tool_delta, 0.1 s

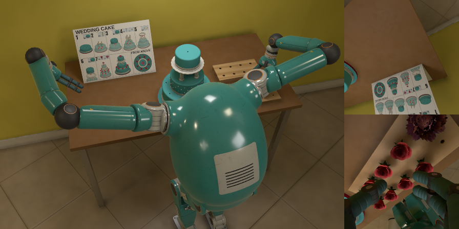R 464 1277 1327, -17 96 -23, 83 2 -56, 35, tips 0 -29 145, 12 23 146, -12 23 146. L -497 1078 1107, 13 94 32, -93 0 38, 126, tips 0 102 126, 12 -101 129, -12 -102 128. Base. Camera 2104, 0 76 65, 100 0 0

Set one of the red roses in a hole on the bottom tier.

R513512513499501498485t500513497i500493498m500492498 L500500500t500500499i500499500m500500500 B500500500
